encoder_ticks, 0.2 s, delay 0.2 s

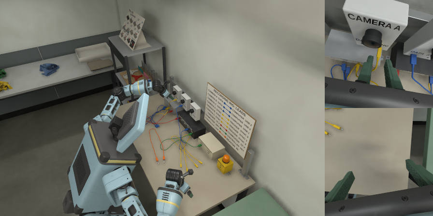R joints 129 92 -71 137 97 -89 31, 385 -371 148, 33 9 -94, 26 -97 0, 110. L joints 146 51 -103 77 86 -62 28, 716 389 200, 62 -1 -78, -1 -100 0, 25. Torso joints 303. Base. Camera 12 -962 1310, 32 71 -63, 89 -44 -4
3517,3094,1236,3604,3155,1032,2402,110,3708,2629,872,2924,3021,1342,2362,25,303,0,0,2048

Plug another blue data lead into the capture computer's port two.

3519,3094,1238,3605,3156,1031,2403,110,3724,2652,865,2965,3016,1335,2380,31,303,0,0,2048
